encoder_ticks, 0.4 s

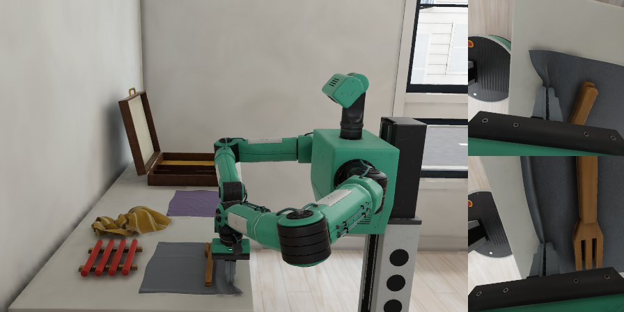R joints 86 11 -97 106 -96 83 6, 450 66 13, 0 1 -100, 100 0 0, 2. L joints 94 57 -108 126 83 -77 -20, 452 246 13, 0 -1 -100, 100 0 0, 2. Torso joints 578. Base. Camera 465 1367 686, -2 -97 -25, -100 1 2
3026,2168,940,3254,952,2990,2115,2,3116,2699,823,3482,2990,1175,1816,2,578,0,0,2048

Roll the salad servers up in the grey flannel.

3032,2172,969,3221,1023,3014,2073,0,3132,2686,842,3449,3071,1138,1781,0,578,0,0,2048
